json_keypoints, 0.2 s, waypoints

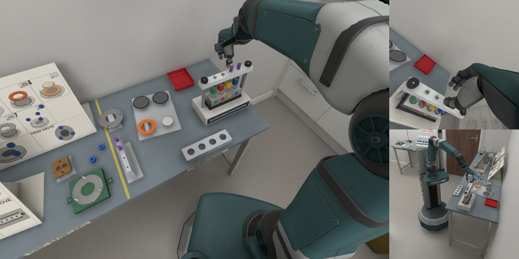R 555 217 1063, 10 -7 -99, 86 50 5, 28, tips 15 25 125, 24 68 126, 6 69 125. Base. Camera 7 190 1462, 51 13 -85, 25 -97 0
{"arm": {"points": [543.0, 225.0, 1182.5, 533.8, 205.0, 1062.0, 575.7, 229.3, 1064.6], "thumb": [14.7, 25.0, 124.7], "index": [24.0, 68.4, 125.7], "middle": [6.1, 68.6, 125.1]}, "base": [0.0, 0.0, 0.000]}

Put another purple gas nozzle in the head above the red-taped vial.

{"arm": {"points": [502.5, 266.3, 1184.3, 495.2, 243.0, 1064.3, 534.1, 272.0, 1066.1], "thumb": [14.9, 25.0, 124.8], "index": [24.0, 68.5, 125.7], "middle": [6.0, 68.6, 125.1]}}
